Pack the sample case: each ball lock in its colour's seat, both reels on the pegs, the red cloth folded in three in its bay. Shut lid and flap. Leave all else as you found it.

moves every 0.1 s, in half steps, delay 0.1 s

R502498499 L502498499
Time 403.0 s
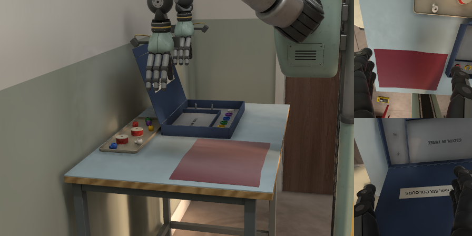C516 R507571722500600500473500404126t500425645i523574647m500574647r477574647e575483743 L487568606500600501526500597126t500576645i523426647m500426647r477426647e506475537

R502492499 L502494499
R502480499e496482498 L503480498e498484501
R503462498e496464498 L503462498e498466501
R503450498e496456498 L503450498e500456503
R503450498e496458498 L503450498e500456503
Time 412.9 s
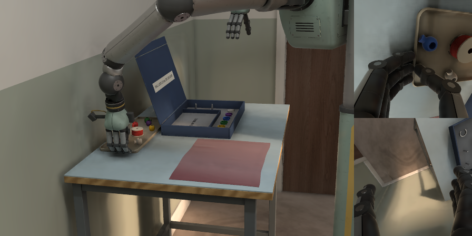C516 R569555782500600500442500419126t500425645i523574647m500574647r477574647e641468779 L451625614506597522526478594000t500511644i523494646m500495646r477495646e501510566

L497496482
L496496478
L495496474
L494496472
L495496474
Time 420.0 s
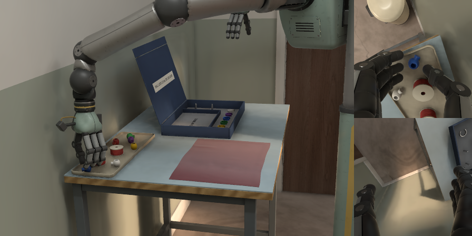C516 R569555782500600500442500419126t500425645i523574647m500574647r477574647e641468779 L430621575498600490428505569029t500525645i523477646m500478646r477477646e498514573

Lt500497499i500501500m500501500r500501500
Lt500495498i500501499m500502499r500501499
Lt500492496i500502498m500505497r500502498
Li500503499
Lt500492497i500504499m500508497r500503499
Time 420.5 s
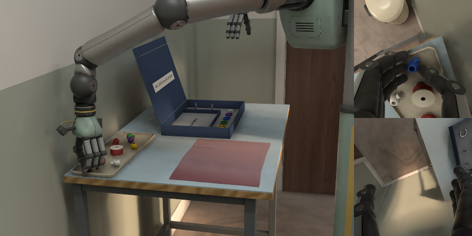C516 R569555782500600500442500419126t500425645i523574647m500574647r477574647e641468778 L430623575498600490428505569017t500517644i523484646m500482647r477484646e498516574

L504492502t500494498
L505468504m500510497
L511444512500496500500t500495499i500501500m500509498
L534434537500482500500
L560440565501468502500
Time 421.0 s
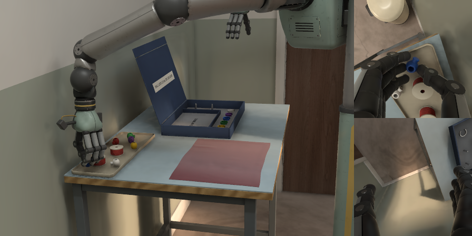C516 R569555782500600500442500419126t500425645i523574647m500574647r477574647e641468779 L431617576498600490427505568016t500515643i523488645m500482646r477488645e499512571

L580462585503456500500t500494498i500501500m500510497r500501500
L590486593503450500500
L594496597503448500500e501498494
L594496597504446499500e494498505
L596496598504446499500t500493498r500501500e489502513
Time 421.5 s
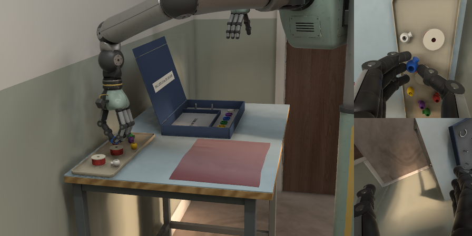C516 R569555782500600500442500419126t500425645i523574647m500574647r477574647e641467779 L451609598500600492406503534015t500515644i523488645m500482647r477488644e503508562

L594498595503446500500
L595496596504446499500
L596496598504446499500
L594498597503446498500i500501500m500511496
L594498597502446499500e475506561
